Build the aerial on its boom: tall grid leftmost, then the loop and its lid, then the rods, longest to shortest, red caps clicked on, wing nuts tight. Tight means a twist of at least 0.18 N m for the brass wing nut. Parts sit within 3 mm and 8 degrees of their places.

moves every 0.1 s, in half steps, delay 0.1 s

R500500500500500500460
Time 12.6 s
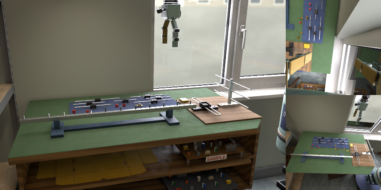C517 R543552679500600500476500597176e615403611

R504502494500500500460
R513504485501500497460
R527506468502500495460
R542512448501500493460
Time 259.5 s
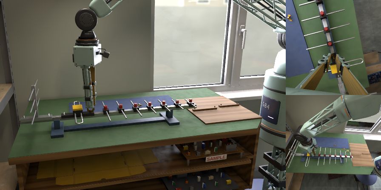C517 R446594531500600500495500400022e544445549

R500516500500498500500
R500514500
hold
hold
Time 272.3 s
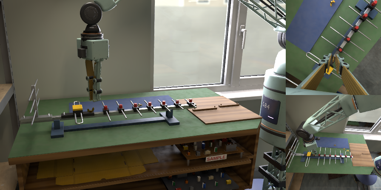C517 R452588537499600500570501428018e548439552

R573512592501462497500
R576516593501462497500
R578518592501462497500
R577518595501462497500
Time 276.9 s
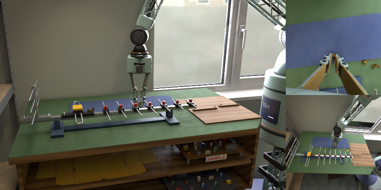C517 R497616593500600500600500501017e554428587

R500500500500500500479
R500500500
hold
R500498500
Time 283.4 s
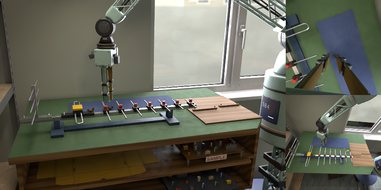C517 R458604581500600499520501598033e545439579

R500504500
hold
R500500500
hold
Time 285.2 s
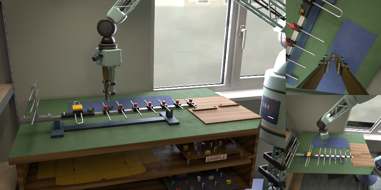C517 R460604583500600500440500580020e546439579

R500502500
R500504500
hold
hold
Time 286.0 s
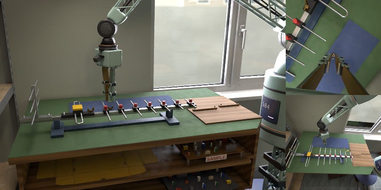C517 R460605583500600500435500576020e545439579

R501540502
R501532502
R500518500
R500508500
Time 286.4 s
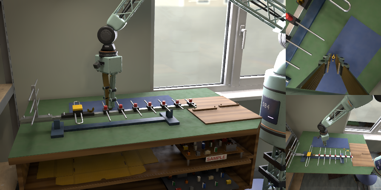C517 R460613583500600500435500576020e543444580

hold
R500500500
hold
hold
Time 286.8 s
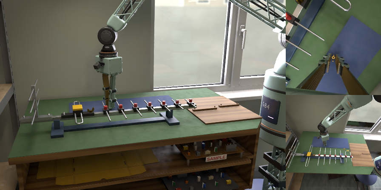C517 R460614583500600500435500576020e542444580

hold
R500500500500500500480
hold
hold
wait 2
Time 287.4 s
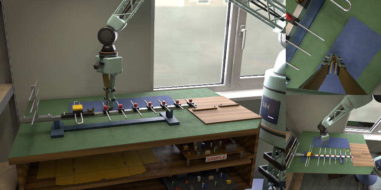C517 R460614583500600500435500576003e542444580

hold
R500494500
R499480498
R493460490500494500500
R484438474500484500500
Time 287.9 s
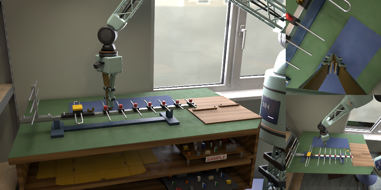C517 R460612583500600500435500576003e543443580

R478430462501476497500
R475436456501470497500
R474452457500470500500
R475462461500476500500
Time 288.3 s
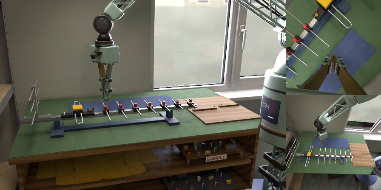C517 R456599576500600500424500564003e546438575

R477470464498484501500
R475480461498488501500
R474486457498484501500
R476490458500476500500
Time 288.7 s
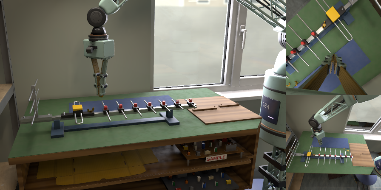C517 R451592568500600500415500553003e546438570

R468490451500462500500
R457486430498446501500
R449484413500440500500
R448484412501442502500
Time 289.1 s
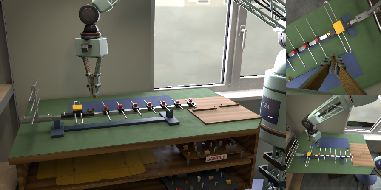C517 R444589556501600500404501528003e543443564

R454488424499448503500
R464492442497458503500
R468496449497466503500
R464494442497468503500
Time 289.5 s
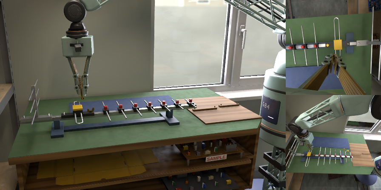C517 R436587541501600501400502493003e539451554

R462496436498466501500
R463504438500466500500
R467508447499468503500
R471514452499472503500
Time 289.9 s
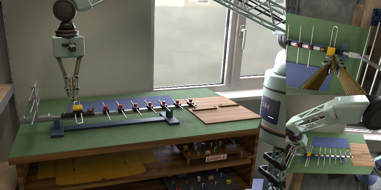C517 R427586528501600501406501466003e536462547

R479514464499478503500
R484512474498484501500
R491510486498492501500
R496506495
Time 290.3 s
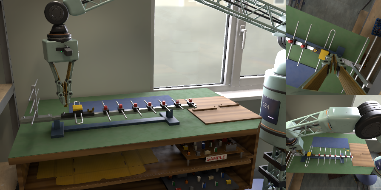C517 R422588520501600501413501450003e533471543

R499506498
R500504500
R500504500
hold
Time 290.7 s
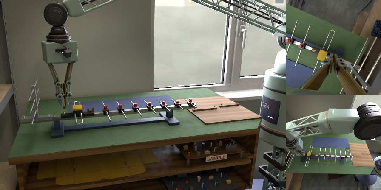C517 R422589519500600500414500450003e532471542

hold
hold
R496504506
R493510514
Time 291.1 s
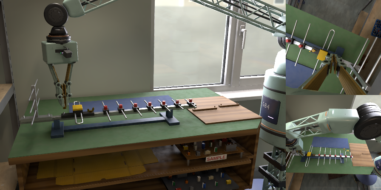C517 R422590519500600500414500450003e532472542

R490518518
R491520515
R493518510
R497516503
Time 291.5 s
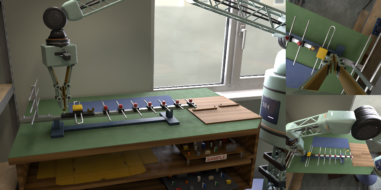C517 R420593522501600500414501450003e531475544

R498514501
R500514500
hold
hold
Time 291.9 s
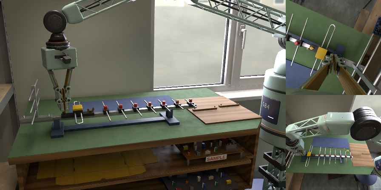C517 R420596522500600500414500450003e530477544

hold
R500502500500534500500
R500506500500568500500
R498504501500582500500
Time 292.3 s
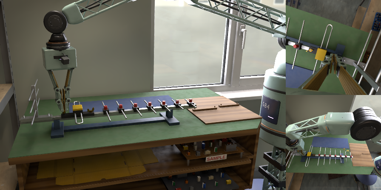C517 R420596522500600500406500465003e530477544

R500502500500584500500
R500502500500584500500
R500502500500584500500
R498502501500584500500
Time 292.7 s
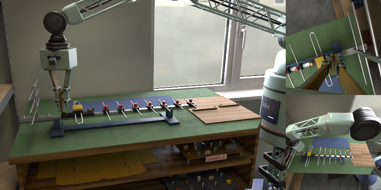C517 R419597522500600500402500518003e530477544

R499502503500584500500
R499502503500584500500
R501502502500584500500
R501502502500584500500
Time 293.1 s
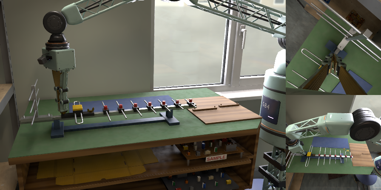C517 R419597523500600500436500577003e530478544

R501502502500584500500
R501502502500584500500
R501502502500582500500
R501502502500582500500
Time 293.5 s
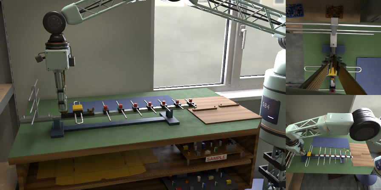C517 R418597523500600500485500599003e530478544

R501502502500584500500
R503502501500584500500
R503502501498584501500
R503502501498584501500
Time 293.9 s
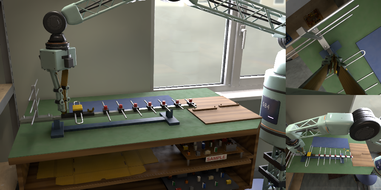C517 R419597524500600500551500586003e530478545

R503502501500584500500
R503502501501584497500
R503502501499584498500
R503502501500584500500
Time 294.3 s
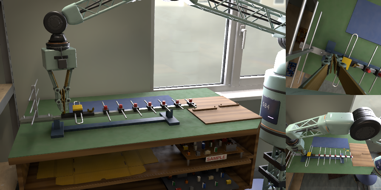C517 R419597524500600500592500540003e530477545

R504502498500584500500
R504502498499584498500
R504502498499584498500
R502502499500584500500
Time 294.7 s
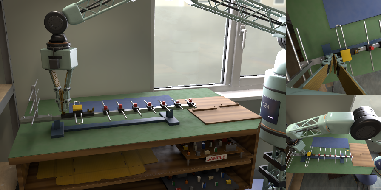C517 R419597524500600500598500479003e530476545

R502502499500582500500
R502502499498582501500
R502502499498584501500
R501502497500584500500
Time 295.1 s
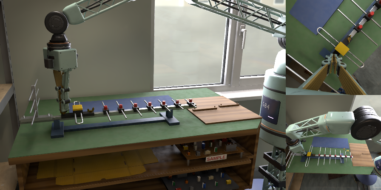C517 R420597524500600500573501432003e530476545

R501502497500566500500
R502502499497532499500
R500502500497508499500
R500502500500500500500
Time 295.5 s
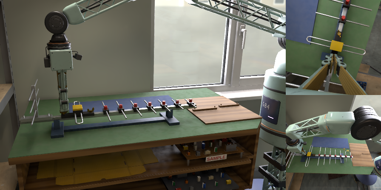C517 R420597523500600500536500407003e530476545

hold
hold
R500502500499498498516
hold
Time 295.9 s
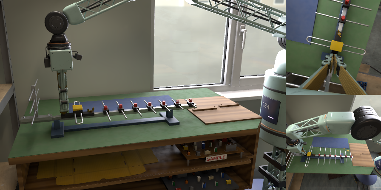C517 R420597523500600500536500407003e530476545

R500502500500500500500
hold
hold
hold
R500494500
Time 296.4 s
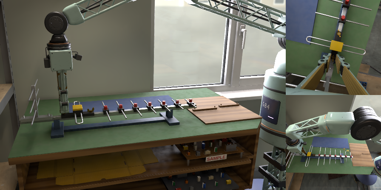C517 R420597523500600500536500407022e530476545

R497484499
R495478498500480500500
R497484499500448500500
R500494500500424500500
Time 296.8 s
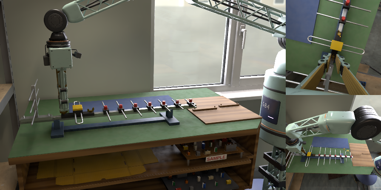C517 R419594523500600500540500409022e530475545

R500498500500416500500
R500498500500416500500
R500500500500414500500
R500500500500416500500
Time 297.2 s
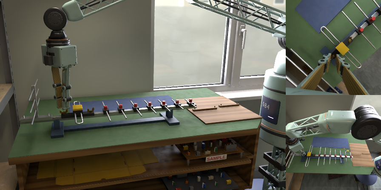C517 R419593523500600500580500440022e531475545

R500500500500416500500
R500500500500416500500
R500500500500416500500
R500500500500416500500
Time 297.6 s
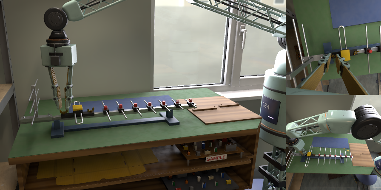C517 R420593523500600500600500498022e531475545

R500500500500416500500
R500500500500416500500
R500502500500416500500
R500500500500416500500
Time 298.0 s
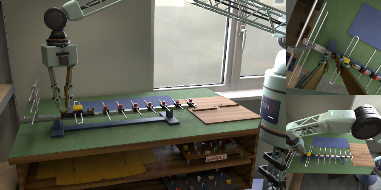C517 R419593523500600500577500563022e531475545

R500500500500414500500
R500500500502414499500
R500500500502416499500
R500500500500416500500
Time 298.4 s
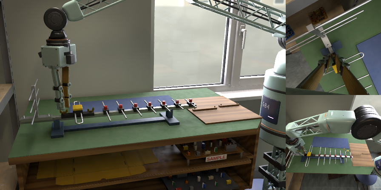C517 R419594523500600500525500597022e531475545

R500500500500416500500
R500502500500416500500
R500502500500416500500
R500500500500416500500
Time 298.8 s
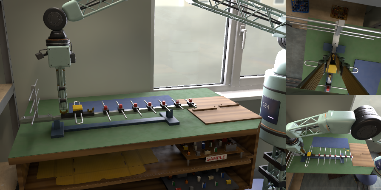C517 R419594523500600500464500593022e530475545

R500500500500416500500
R500500500500416500500
R500500500500416500500
R500500500500414500500
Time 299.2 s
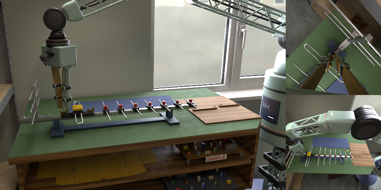C517 R419594523500600500421500561022e530475545

R500500500500414500500
R500500500500416500500
R500500500500416500500
R500500500500416500500
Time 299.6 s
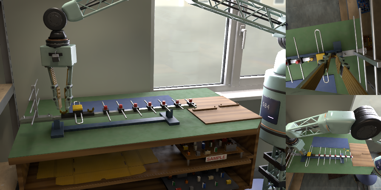C517 R419594523500600500400500503022e530475545

R500502500500416500500
R500500500500416500500
R500500500500416500500
R500500500500416500500
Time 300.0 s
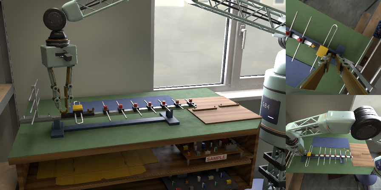C517 R419594523500600500417500444022e530476545

R500500500500416500500
R500500500500416500500
R500500500500416500500
R500504500500434500500
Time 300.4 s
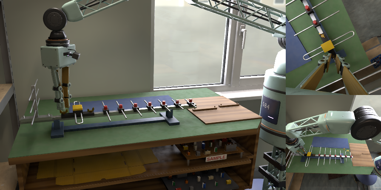C517 R419594523500600500473500404022e530476545

R500510500500468500500
R500516500
R500516500
R500512500
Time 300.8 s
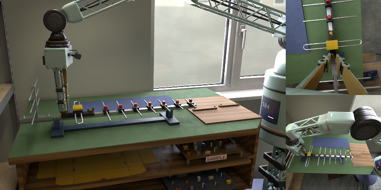C517 R419595523500600500503500400022e530477544

hold
hold
hold
R500500500500500500478
hold
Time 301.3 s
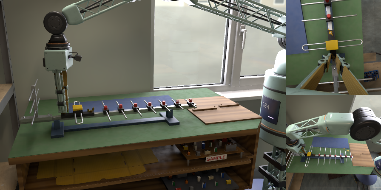C517 R419597523500600500503500400022e530477544

hold
hold
hold
hold
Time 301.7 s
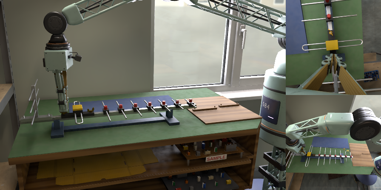C517 R419597523500600500503500400003e530477544

R500500500500518500500
R500500500500552500500
R500500500500576500500
R500500500500584500500
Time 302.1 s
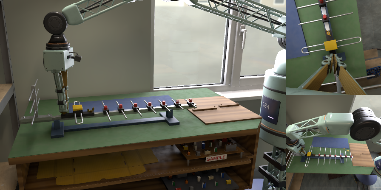C517 R419597523500600500486500401003e530477544

R500500500500584500500
R500500500500584500500
R500500500500584500500
R500500500500584500500
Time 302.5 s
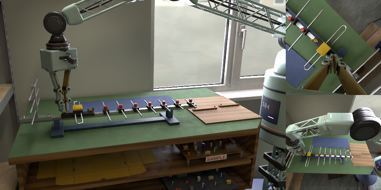C517 R419597523500600500437500423003e530477545

R501500502500586500500
R501500502500586500500
R501500502500584500500
R501500502500584500500
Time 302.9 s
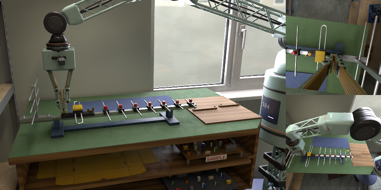C517 R419597523500600500402500483003e530477545

R501500502500584500500
R501500502502584499500
R503500501499586498500
R503500501500586500500
